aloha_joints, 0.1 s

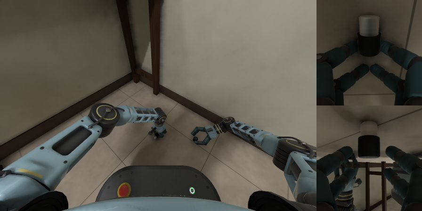R joints 43 49 -82 55 -39 70 -36, 412 -247 56, -14 81 -57, -99 -17 0, 44, tips 19 -30 131, 19 30 131, -19 30 131, -19 -30 131. L joints 71 -5 -125 51 -84 52 107, 469 -7 19, 0 0 -100, 68 73 0, 25, tips 19 20 131, 19 -21 131, -19 -7 127, -19 9 127. Torso joints 36. Base. Head 0 50. Camera 129 -1 732, 64 0 -77, 0 -100 0
[1.246, -0.083, -2.183, 0.891, -1.467, 0.913, 1.863, 0.22, 0.019, 0.020, 0.131, 0.019, -0.021, 0.131, -0.019, -0.007, 0.127, -0.019, 0.009, 0.127, 0.757, 0.860, -1.428, 0.958, -0.688, 1.229, -0.623, 0.40, 0.019, -0.030, 0.131, 0.019, 0.030, 0.131, -0.019, 0.030, 0.131, -0.019, -0.030, 0.131, 0.036, 0.000, 0.000, 0.000, -0.001, 0.872]

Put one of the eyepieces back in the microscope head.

[1.257, -0.071, -2.187, 0.922, -1.478, 0.899, 1.866, 0.09, 0.019, 0.012, 0.128, 0.019, -0.007, 0.126, -0.019, -0.007, 0.127, -0.019, 0.008, 0.127, 0.759, 0.867, -1.427, 0.959, -0.688, 1.236, -0.623, 0.40, 0.019, -0.030, 0.131, 0.019, 0.031, 0.131, -0.019, 0.030, 0.131, -0.019, -0.029, 0.131, 0.036, 0.000, 0.000, -0.001, -0.003, 0.871]
